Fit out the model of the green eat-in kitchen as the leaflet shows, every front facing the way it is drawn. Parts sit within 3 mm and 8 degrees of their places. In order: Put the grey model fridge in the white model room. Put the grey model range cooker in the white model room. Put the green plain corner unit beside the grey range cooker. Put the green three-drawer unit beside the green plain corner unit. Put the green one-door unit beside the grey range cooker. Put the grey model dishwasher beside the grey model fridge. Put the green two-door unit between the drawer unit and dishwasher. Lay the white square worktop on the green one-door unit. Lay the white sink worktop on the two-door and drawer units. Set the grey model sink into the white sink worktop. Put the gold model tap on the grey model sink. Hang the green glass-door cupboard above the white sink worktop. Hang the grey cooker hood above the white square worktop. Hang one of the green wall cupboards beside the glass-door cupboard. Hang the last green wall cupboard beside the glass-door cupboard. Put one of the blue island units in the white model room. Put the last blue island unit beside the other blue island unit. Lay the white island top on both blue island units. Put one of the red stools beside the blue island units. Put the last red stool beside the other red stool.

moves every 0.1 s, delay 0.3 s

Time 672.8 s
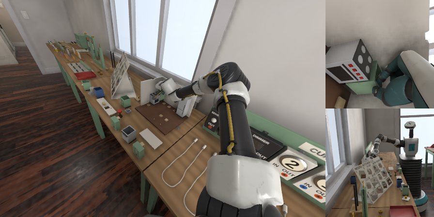C537 R514599428530581551435479573000t515541624i516555625m506546562r490543556l478542551e558527328 E455530

hold
R500497498
hold
hold
R500498499502499500500
R500500499504499500500
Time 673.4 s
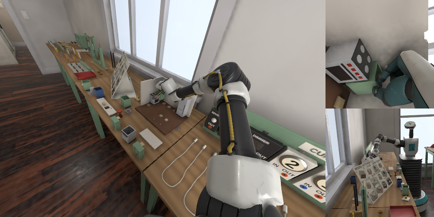C537 R515599429530581551435479573000t515541624i516555625m506546562r490543556l478542551e559526328 E455530

R501502499
R501503499
R500504499
R500504498
R500504498
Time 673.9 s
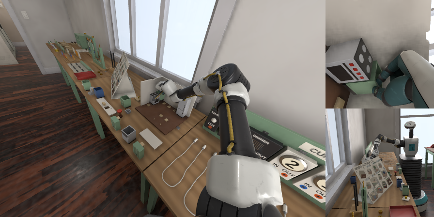C537 R515600429530579554434476571000t515541624i516555625m506546562r490543556l478542551e559528328 E455530

R500503498t503508498i502491497
R500501498
hold
hold
hold
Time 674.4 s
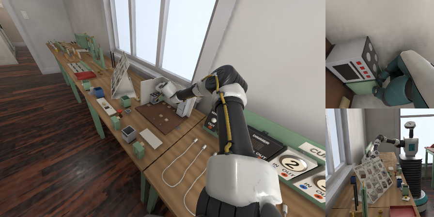C537 R515603429530579554434476571000t515541624i517555625m506546562r490543556l478542551e558529329 E455530

Rt501504499i500495499
Rt500499500i500499500
Rt500498500i500502500
Rt500496500i500504500
Rt500493500i499506500m500500502r500499502l500499501
Ri499504500m500497504r500497503l501497503
R500497498m500498508r500498506l501498505
Rt501499500m500499504r500499504
R500492498m500500502l500500502
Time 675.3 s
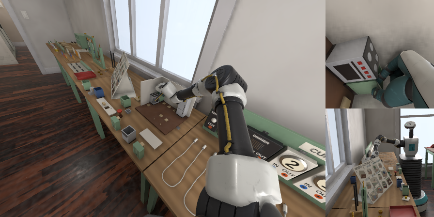C537 R515603429530579554434476571001t514536624i517559626m506546563r490543556l478541551e558529329 E455530

R500482498m500500502r500500502l500500502
R500469497
R499460495m500500502r500500502
R498451493m500500502r500500502l500500502
R496444492m500500502r500500502
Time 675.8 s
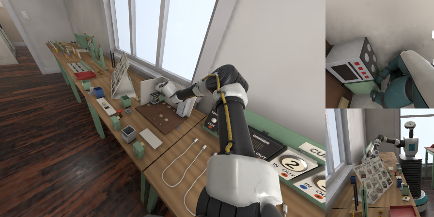C537 R515601429530579554434476571005t515533624i516562626m507543569r490541562l478539556e559528328 E455530

R500441492499503501500m500500502r500500502
R506443491497509502500m500500502l501500501
R520451488493517504500m500501502
R536462484491523507500
R549474480490526509500
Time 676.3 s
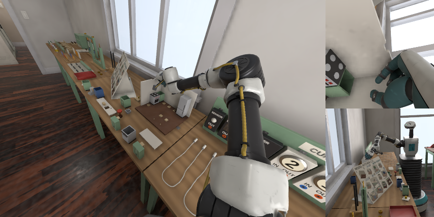C537 R514578427530579553435476572005t515533624i516562626m507543573r490540565l478539559e564518323 E455530

R557483479490526509500
R560489479491525509500
R560492479493524509500
R560492479494522509500
R558492480495520508500
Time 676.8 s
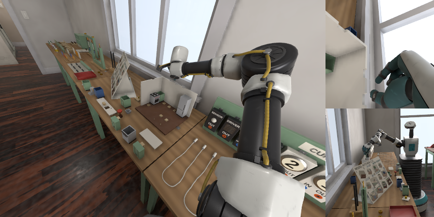C537 R531562419535589530466482592005t515533624i516561626m507544575r490540566l479539560e572512316 E455530

R553492481497517507500
R544492484498513505500
R530493488499509503500
R516495493499505501500
hold
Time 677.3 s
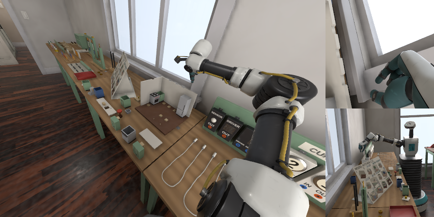C537 R558559410528596511501489599005t515533624i516561626m507544575r490540566l479539560e590528312 E455530

hold
hold
hold
hold
R500499498
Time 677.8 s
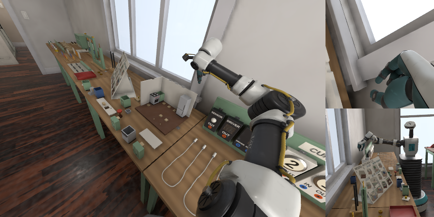C537 R566558407525597507509490599005t515533624i516561626m507544575r490540566l479539560e593538313 E455530

R500499498
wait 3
Rt500495501i500507501m499500503
Rt499482503i499521503m499502520
Rt499467501i502533501m498522542
Rt500463497i505533497m499554543
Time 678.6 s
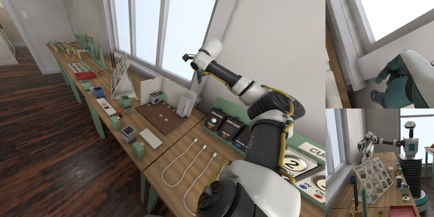C537 R566558407525596507509490599005t515532624i516562626m507544575r490540566l479539560e593538313 E455530

Rt501473496i506522496m501553526
Ri506511497m502538507
Rm501516500
hold
hold
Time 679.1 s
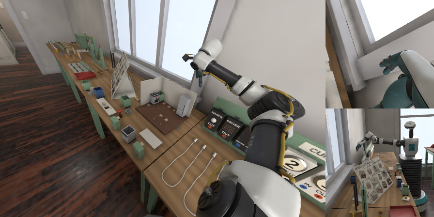C537 R566558407525596507509490599095t515490624i521604625m505596626r490540566l479539560e593538313 E455530

B503502500
B509505500
B516509500
B523513500
R497499500 B529517500
B535520501
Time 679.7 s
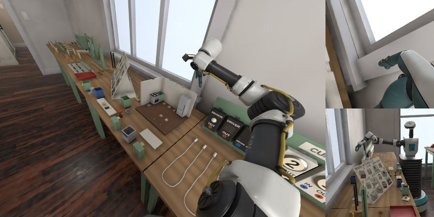C537 R566558407525597507509490599096t515488623i523602625m506606625r490540566l479539560e592538313 E455530

B540522501
B544524501
B548527500
B551529500
B553530501
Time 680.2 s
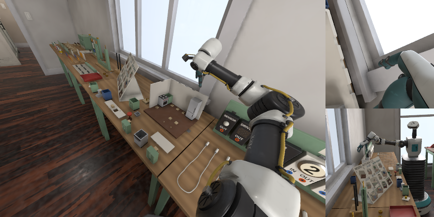C537 R566558407525596507509490599096t515488623i523602625m506606625r490540566l479539560e593538313 E455530

B553530501
B553530501
B554531500
B553530500
B550528501
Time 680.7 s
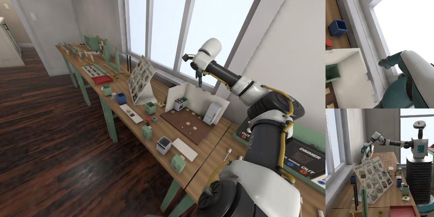C537 R566558407526596507509490599096t515488623i523602625m506606625r490540566l479539560e594538313 E455530

B547526501
B543524501
B538522500
B532519500
B526515500
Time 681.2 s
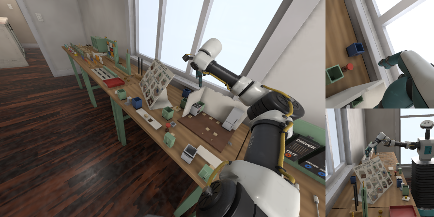C537 R567558407526596507509490599096t515488623i523602625m506606625r490540566l479539560e594539313 E455530

B521512500
B514508500
B508504500
hold
hold
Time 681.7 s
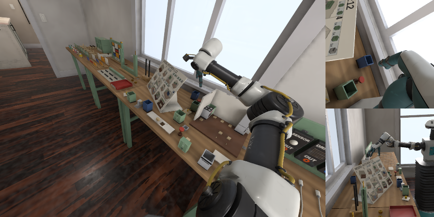C537 R567558407525596507509490599096t515488623i523602625m506606625r490540566l479539560e594539313 E455530

hold
hold
hold
hold
hold
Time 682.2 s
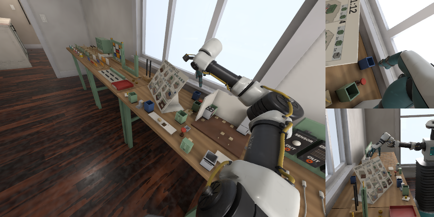C537 R566558407525597507509490599096t515488623i523602625m506606625r490540566l479539560e593539313 E455530

hold
R508509503500503502500t500507502i500495500m500493500
R516522508499508504500t500512501i500490500m500488500
R525535514498514507500t500514501m500488500
R531540517499519509500t500511500i501496498m500488500
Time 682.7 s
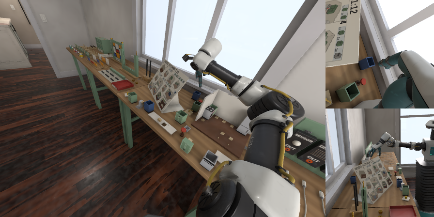C537 R566558407525596507510490599096t515488623i523602626m506606625r490540566l479539560e593538313 E455530

R534543518500522511500t500511500i501493499m500488500
R533545518500523512500t500512500i500489500m500488500
R528542516501521511500t500511500i500488500m501488500
R521538514502518509500t500510500i500488500m501488500
R514532510502513506500t500509500i500488500m500488500
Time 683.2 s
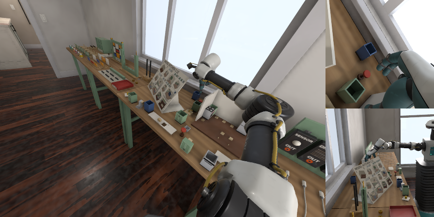C537 R579577415512599499537496593064t515508625i524587625m506585625r490540566l479539560e592543315 E455530

R509524507501508504500t500509500i500488500m500488500
R504513502501504502500t500510500i500494500m500495500
Rt500506500i500494500m500496500
R500498497t500505500
Rt500503499i500497499m500497499
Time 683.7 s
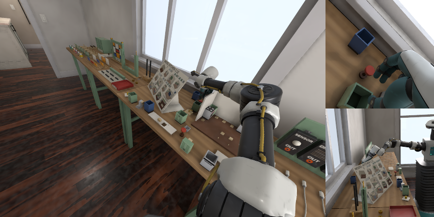C537 R587594422500600499558501581029t515523625i524568626m506566625r490540566l479539560e584536319 E455530

Rt501511497i499494498m500494498r500500498l500500498
R500503497t500501500i500499500m500499500r500500501l500501500
R500512497i500501501m500502501r500500501l500500501
R501520496t499496501m500503501l500500501
R501521496
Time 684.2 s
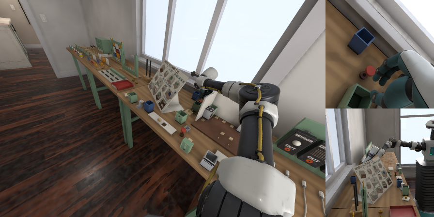C537 R587595422500600499559501581012t516534623i523561624m506561624r490540565l479539559e583535320 E455530

R500518497
R499513497
R499508497
hold
hold
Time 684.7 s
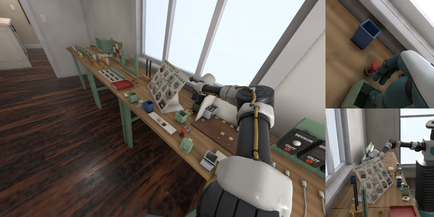C537 R587604422500600499559501581018t515530624i524563626m506563625r490540566l479539560e583538320 E455530

hold
hold
hold
R500497496
R499497495
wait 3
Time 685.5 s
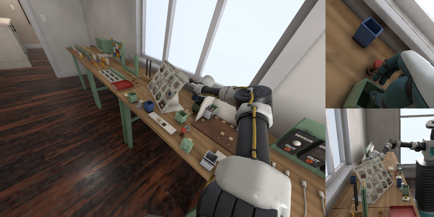C537 R587606422500600499559501581018t515530624i524563626m506563625r490540566l479539560e583538321 E455530

Rt500505500i500495500m500495500
Ri500494500
Rt500505500i500494500m500495500
Rt500504500i500494500m500495500
Rt500504500i500494500m500495500
Rt500504500i500494499m500495500
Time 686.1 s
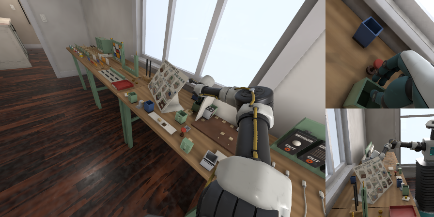C537 R587606421500600499559501581011t515534624i524559626m507560625r490540566l479539560e583539320 E455530

R500497496t500501500i500497499m500499500
R500490496t500505498i499497498m500498498r500500499l500500499
R499481495t501510496i498496498m499497497r500500497l500500497
R499474495t501511496m499496497l501500497
R499473494i499495499m499496499r500500497
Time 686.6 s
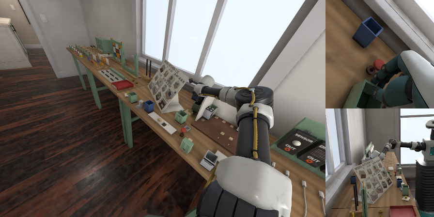C537 R587606421500600499559501581002t515537625i524552626m507554626r490540566l479539560e583539320 E455530

R499471494t501509497m500496499r500500497l501501498
R498468493i499494498r500500497l501501498
R497461492500505500500r500500497l500500498
R497455489500510500500r500500497l500500498
R496448486500518500500
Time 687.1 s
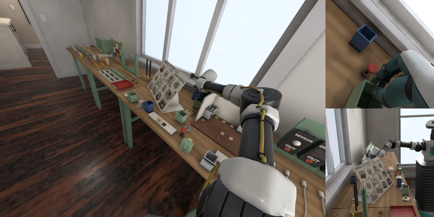C537 R586596421500600499559501581000t515538624i524552626m506554625r490540562l479540556e586538318 E455530

R496445482500524500500r500501497l500501498
R495444479500529500500
R495445476499531500500
R494447476499529500500r499501499l500501499
R494448477500526500500
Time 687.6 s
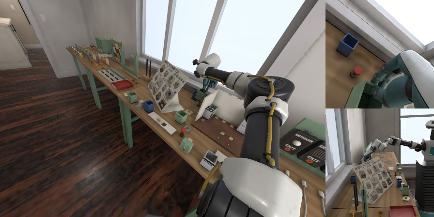C537 R585575416499600500574501567000t515538624i524552626m506554625r490541558l479540553e583527317 E455530

R495455480500520500500
R497462483499515500500
R498477489499508500500
hold
hold
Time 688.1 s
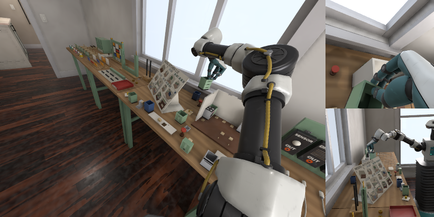C537 R583550407499600500596501528000t515538624i524552626m506554625r490542556l478542551e570511316 E455530

hold
R500498497
B502499497
B510497486
B521494470
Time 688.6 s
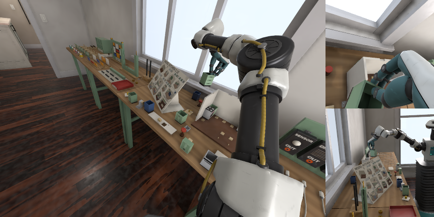C537 R582545404499600500598501521000t515538624i524552626m506554625r490542556l478542551e566509317 E455530

B531490454
B538487445
B540486442
B538487445
B532489453
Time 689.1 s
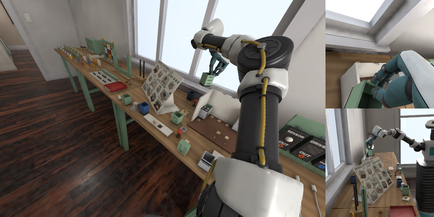C537 R582545405499600500598501521000t515538624i524552626m506554625r490542556l478542551e565509318 E455530

B523492466
B511496483
hold
hold
R500498496
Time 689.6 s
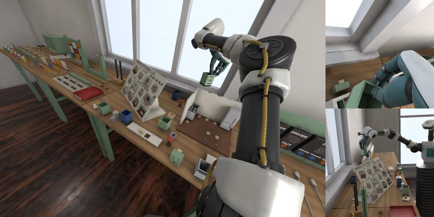C538 R582545404499600499598501521000t515538624i524552626m506554625r490542556l478542551e567508315 E455530

Rt502510497r500501499
hold
hold
hold
hold
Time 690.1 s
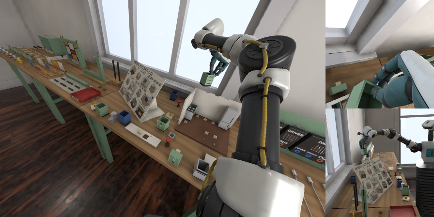C537 R582545404499600500598501521000t515538624i524552626m506554625r490542556l478542551e566509317 E455530

hold
hold
R501501490501507500500
R501503483501515500500
R502501475502524500500
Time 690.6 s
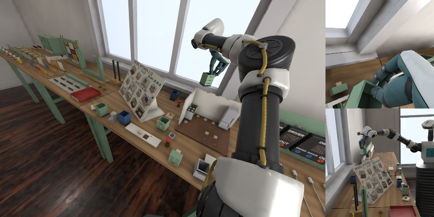C537 R582545404499600500598501521000t515538624i524552626m506554625r490543556l478542551e566509317 E455530

R502500473502529500500
R502510474502531500500
R502525477501531500500
R502538481501527499500
R502542485501522499500
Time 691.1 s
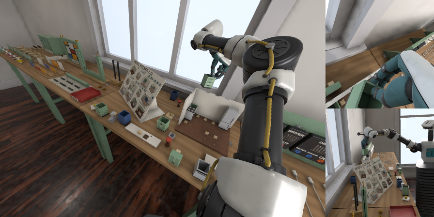C537 R583546397500600502600500494000t515538624i524552626m506554625r490543556l478542551e568508315 E455530

R502545488501518500500
R502547491501517500500
R502547494500513500500
R503544497500509500500
R503536499500504500500
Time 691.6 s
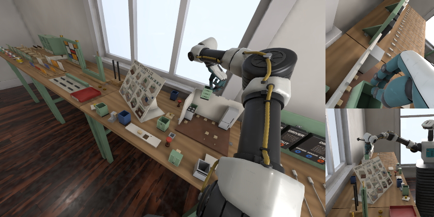C537 R584563390502600504589500454000t515538624i524552626m506554625r490543556l478542551e572515317 E455530

R503528499
R503522499
R503520499
R503521499
R502523499
